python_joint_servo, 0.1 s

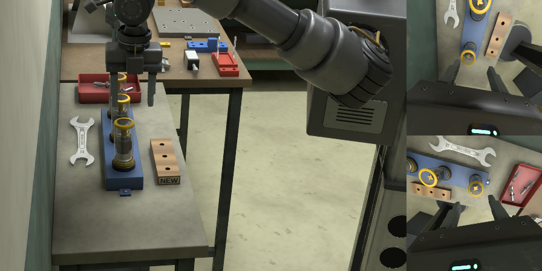R joints 119 2 -118 79 -68 33 121, 573 -60 195, 0 0 -100, 71 -71 0, 62. L joints 124 21 -117 109 -67 25 -76, 497 168 197, 0 0 -100, -95 -32 0, 62. Torso joints 729. Base. Camera 210 1352 786, 10 -87 -48, -99 -15 7
right.servo_j([2.069, 0.032, -2.066, 1.381, -1.193, 0.577, 2.120])
right.gripper.move(0.062)
left.servo_j([2.163, 0.371, -2.045, 1.901, -1.163, 0.441, -1.326])
left.gripper.move(0.062)
torso.move(0.729)
base.move(0.000, 0.000, 0.000)

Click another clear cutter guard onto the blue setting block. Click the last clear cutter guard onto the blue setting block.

right.servo_j([2.129, 0.096, -2.024, 1.541, -1.195, 0.570, 2.210])
left.servo_j([2.207, 0.379, -1.988, 2.001, -1.175, 0.471, -1.225])
